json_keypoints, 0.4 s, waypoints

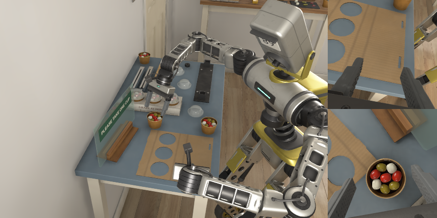R 432 -286 94, 36 18 -91, 45 -89 0, 86. L 437 98 109, -41 -67 -62, -85 53 0, 58. Base. Camera 807 725 909, -30 -74 -60, -93 37 2
{"right": {"points": [387.9, -307.5, 204.0, 407.8, -238.5, 94.2, 455.3, -333.2, 94.5]}, "left": {"points": [486.5, 177.9, 182.7, 403.4, 118.3, 108.7, 470.1, 77.1, 108.6]}, "base": [0.0, 0.0, 0.000]}

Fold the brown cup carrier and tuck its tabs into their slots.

{"right": {"points": [389.9, -308.5, 155.7, 409.9, -239.3, 46.1, 457.6, -334.0, 46.3]}, "left": {"points": [486.6, 177.9, 182.7, 403.5, 118.3, 108.7, 470.2, 77.1, 108.6]}, "base": [-0.2, 0.0, 0.000]}
